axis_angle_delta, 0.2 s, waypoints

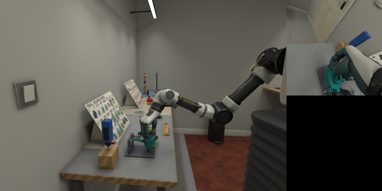R 580 -264 913, 4 6 -100, 86 50 7, 1, tips 15 39 123, 24 53 125, 6 56 126, -10 42 60, -22 40 54. Base. Camera 699 507 1300, -12 -97 -21, -99 12 -2

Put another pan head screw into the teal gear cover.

position: 0.1 0.0 -0.5; rotation: -0.81 0.59 -0.01 0.5; gripper: 0.0; thumb: 0.0 0.2 -0.1; index: -0.1 0.0 0.0; middle: 0.0 -0.2 -0.2; ring: 0.0 0.0 0.0; little: 0.1 0.0 0.1
base: 0.0 0.0 0.0
